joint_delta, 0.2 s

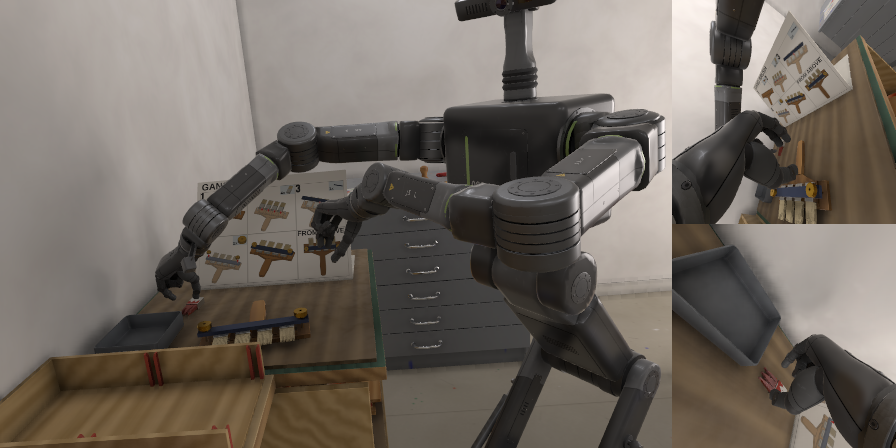R joints 96 36 -122 61 62 -68 65, 611 -441 66, -23 -33 -91, 82 -57 0, 23, tips 15 20 124, 15 74 125, 6 43 75, -10 40 66, -21 39 59. L joints 83 16 -88 111 58 -37 6, 359 -179 172, 31 -36 -88, 13 93 -33, 36, tips 15 -22 125, 24 -72 125, 6 -73 125, -10 -40 66, -21 -39 60. Torso joints 329. Base. Camera 822 660 473, -48 -84 -25, -85 52 -10

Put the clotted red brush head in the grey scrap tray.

R486502499494492510507501t500500500i500500500m500501500l500500500 Lt501501500i500500500m500500500r500500500l500500500
